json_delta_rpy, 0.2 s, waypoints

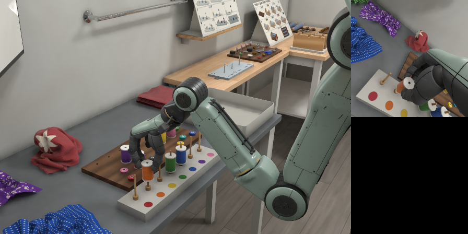R 454 293 117, 0 0 -100, 89 46 0, 26, tips 19 33 148, 31 78 150, 8 78 150, -14 52 67. Base. Camera -435 684 701, 80 -43 -41, -47 -88 1

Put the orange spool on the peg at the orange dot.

{"arm": {"position": {"x": 0.1, "y": 0.1, "z": -23.1}, "rotation": {"roll": 0.2, "pitch": -0.2, "yaw": -0.1}, "grip": 0.10, "thumb": {"thumb_x": 1.8, "thumb_y": 12.1, "thumb_z": -2.8}, "index": {"index_x": -0.9, "index_y": -6.3, "index_z": -1.6}, "middle": {"middle_x": -0.1, "middle_y": -4.9, "middle_z": -1.7}, "ring": {"ring_x": 0.0, "ring_y": 0.0, "ring_z": -0.1}}, "base": {"forward": 0.1, "left": 0.0, "turn_left": 0.0}}
